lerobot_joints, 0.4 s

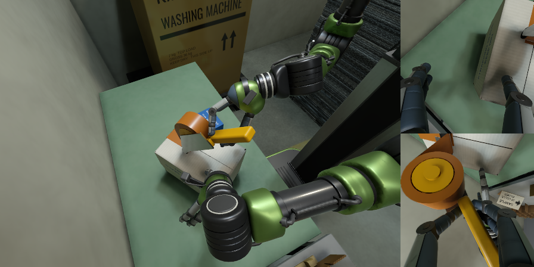R joints -30 -4 117 -56 -58 -83, 586 -41 1163, 75 26 -61, -57 73 -38, 17, tips 0 -16 145, 12 15 146, -12 21 147. L joints -6 34 58 44 -100 47, 682 44 1028, 30 -28 -91, -71 -71 -2, 126, tips 0 74 146, 12 -74 147, -12 -73 147. Torso joints 808. Base. Camera 700 182 1553, -16 -53 -84, -93 36 -5
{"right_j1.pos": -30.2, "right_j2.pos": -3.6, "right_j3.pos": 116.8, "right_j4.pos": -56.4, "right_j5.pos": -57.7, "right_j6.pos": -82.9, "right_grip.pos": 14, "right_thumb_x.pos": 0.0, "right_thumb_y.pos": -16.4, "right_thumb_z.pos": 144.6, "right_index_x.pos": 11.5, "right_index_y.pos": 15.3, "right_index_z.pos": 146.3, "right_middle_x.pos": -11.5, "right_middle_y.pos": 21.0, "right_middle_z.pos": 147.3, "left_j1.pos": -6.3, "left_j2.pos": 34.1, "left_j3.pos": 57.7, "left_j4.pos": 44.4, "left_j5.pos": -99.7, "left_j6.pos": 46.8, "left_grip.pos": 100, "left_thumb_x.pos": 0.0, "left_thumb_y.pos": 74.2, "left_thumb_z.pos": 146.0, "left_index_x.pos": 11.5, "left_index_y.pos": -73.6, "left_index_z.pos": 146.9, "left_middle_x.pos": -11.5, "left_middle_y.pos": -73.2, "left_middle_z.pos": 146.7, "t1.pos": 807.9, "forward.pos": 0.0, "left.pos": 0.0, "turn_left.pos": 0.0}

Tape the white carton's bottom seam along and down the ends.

{"right_j1.pos": -41.0, "right_j2.pos": -4.7, "right_j3.pos": 113.2, "right_j4.pos": -69.1, "right_j5.pos": -62.8, "right_j6.pos": -74.2, "right_grip.pos": 2, "right_thumb_x.pos": 0.0, "right_thumb_y.pos": 7.1, "right_thumb_z.pos": 135.2, "right_index_x.pos": 11.5, "right_index_y.pos": -1.8, "right_index_z.pos": 139.1, "right_middle_x.pos": -11.5, "right_middle_y.pos": -12.0, "right_middle_z.pos": 129.4, "left_j1.pos": -5.5, "left_j2.pos": 40.6, "left_j3.pos": 41.5, "left_j4.pos": 42.1, "left_j5.pos": -97.0, "left_j6.pos": 38.4, "left_grip.pos": 100, "left_thumb_x.pos": 0.0, "left_thumb_y.pos": 74.3, "left_thumb_z.pos": 145.9, "left_index_x.pos": 11.5, "left_index_y.pos": -73.6, "left_index_z.pos": 147.0, "left_middle_x.pos": -11.5, "left_middle_y.pos": -73.3, "left_middle_z.pos": 146.7, "t1.pos": 807.8, "forward.pos": 0.0, "left.pos": 0.1, "turn_left.pos": 0.0}
